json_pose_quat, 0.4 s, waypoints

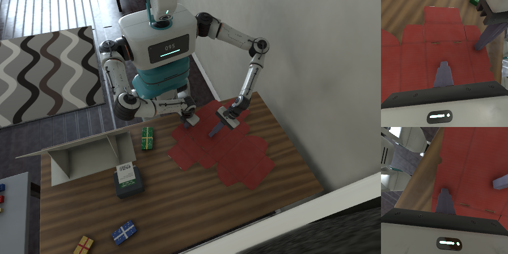R 327 -7 16, -14 6 -99, 94 31 -11, 0. L 447 90 21, -4 -56 -83, -95 -24 21, 0. Base. Camera 876 -334 1042, -44 29 -85, 50 87 3
{"right": {"position": [0.327, -0.007, 0.016], "rotation": [0.074, -0.587, -0.806, 0.016], "gripper": 0.000}, "left": {"position": [0.447, 0.090, 0.021], "rotation": [0.251, 0.772, -0.563, 0.154], "gripper": 0.000}, "base": [0.000, 0.000, 0.000]}

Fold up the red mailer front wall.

{"right": {"position": [0.329, -0.009, 0.016], "rotation": [0.072, -0.587, -0.806, 0.018]}, "left": {"position": [0.440, 0.101, 0.013], "rotation": [0.250, 0.774, -0.565, 0.142]}, "base": [0.000, 0.000, 0.001]}
